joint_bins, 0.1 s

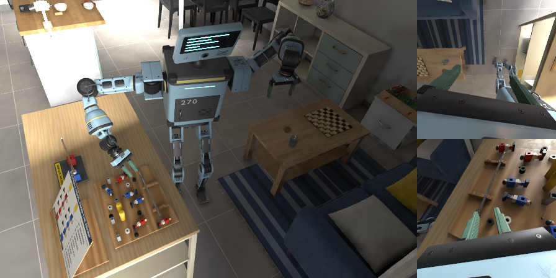R joints 88 96 -115 114 -43 17 -79, 353 -412 83, 52 51 -69, 70 -71 0, 33. L joints 14 132 25 105 137 -97 28, 334 367 513, 0 0 -100, 0 -100 0, 110. Torso joints 488. Base. Camera 1423 -359 1403, -67 23 -71, 25 97 8

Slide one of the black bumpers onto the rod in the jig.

131 125 120 124 143 125 112 77 128 128 128 128 128 128 128 255 128 128 128 128
